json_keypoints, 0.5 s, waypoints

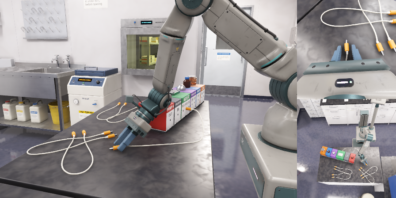R 587 27 865, 55 45 -70, 64 -77 0, 32. Base. Camera 319 667 1203, 24 -94 -24, -97 -25 1
{"arm": {"points": [521.5, -27.5, 950.0, 570.2, 47.0, 865.4, 603.8, 6.7, 865.5]}, "base": [0.0, 0.0, 0.000]}

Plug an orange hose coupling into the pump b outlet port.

{"arm": {"points": [522.4, -28.6, 948.0, 580.5, 34.6, 863.5, 594.2, 18.6, 863.6]}, "base": [-0.1, 0.0, 0.000]}
